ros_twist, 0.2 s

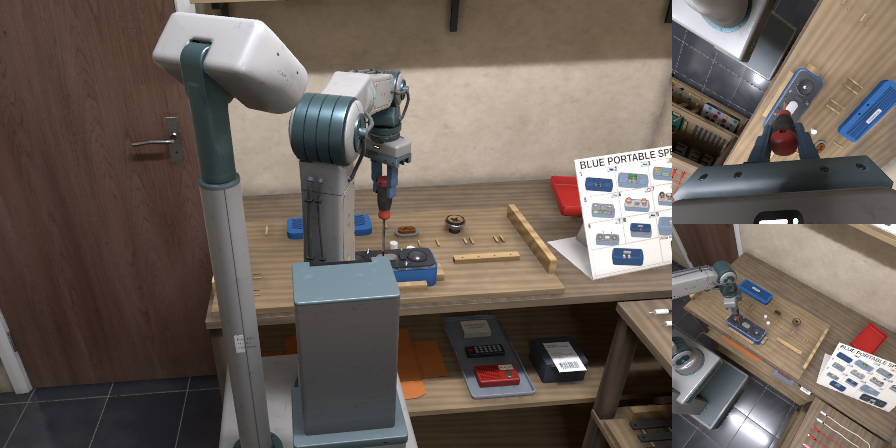R 355 -143 283, 0 -2 -100, 80 60 -1, 31. Base. Camera -734 58 820, 87 -7 -49, -10 -99 -2

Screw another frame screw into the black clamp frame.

twist: {linear: {x: -0.001, y: -0.071, z: 0.003}, angular: {x: 0.01, y: 0.00, z: 2.16}}
gripper: {position: 0.000}
cmd_vel: {linear: {x: 0.000, y: 0.000}, angular: {z: 0.00}}
